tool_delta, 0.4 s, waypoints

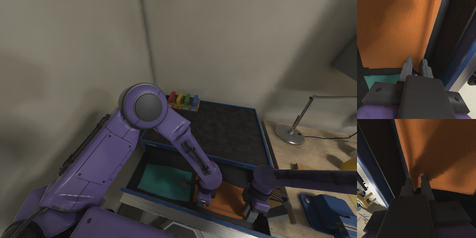R 298 646 70, -12 89 -44, 23 45 86, 23. L 99 643 120, -5 98 -20, -25 -21 -94, 23. Base. Head 15 45. Camera 1524, 0 71 71, 100 0 0

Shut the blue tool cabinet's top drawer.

R500504438496500500515 L500510443493500500497 B500500500 E499500
